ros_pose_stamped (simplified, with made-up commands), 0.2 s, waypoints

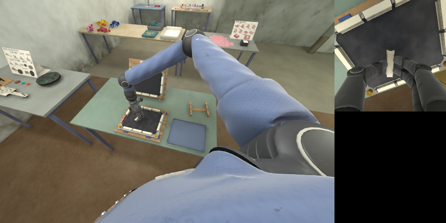R 720 -18 90, -4 1 -100, -90 -44 4, 12, tips 0 -18 176, 15 16 178, -15 17 178. Base. Camera 128 -34 871, 56 -24 -80, -39 -92 0
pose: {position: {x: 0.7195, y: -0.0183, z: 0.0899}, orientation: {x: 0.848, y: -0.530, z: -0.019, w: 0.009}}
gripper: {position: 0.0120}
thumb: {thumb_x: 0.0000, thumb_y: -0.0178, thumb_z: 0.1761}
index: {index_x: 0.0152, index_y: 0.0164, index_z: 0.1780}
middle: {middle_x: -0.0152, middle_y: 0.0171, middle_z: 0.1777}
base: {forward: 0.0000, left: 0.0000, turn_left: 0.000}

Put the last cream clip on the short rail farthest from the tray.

pose: {position: {x: 0.7480, y: 0.0372, z: 0.0881}, orientation: {x: 0.895, y: -0.445, z: -0.015, w: 0.008}}
gripper: {position: 0.0000}
thumb: {thumb_x: 0.0000, thumb_y: -0.0066, thumb_z: 0.1719}
index: {index_x: 0.0152, index_y: 0.0076, index_z: 0.1752}
middle: {middle_x: -0.0152, middle_y: 0.0097, middle_z: 0.1752}
